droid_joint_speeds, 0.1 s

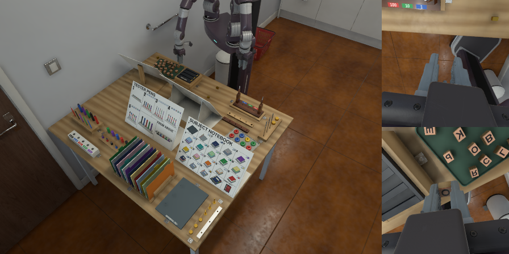R joints -28 34 31 91 0 22 23, 417 -2 111, 5 2 -100, 9 -100 -2, 19. L joints 72 0 16 131 -1 34 -50, 138 431 269, -1 0 -100, 35 -94 -1, 23. Torso joints 793. Base. Camera 1013 1646 1420, -24 -59 -77, -91 41 -3

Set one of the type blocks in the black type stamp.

[-0.34, -0.08, 0.00, 0.03, -0.08, -0.10, 2.45, 0.87, 0.00, 0.01, 0.00, 0.00, 0.00, 0.00, 0.00, 0.75, 0.000, 0.000, 0.000, 0.00]
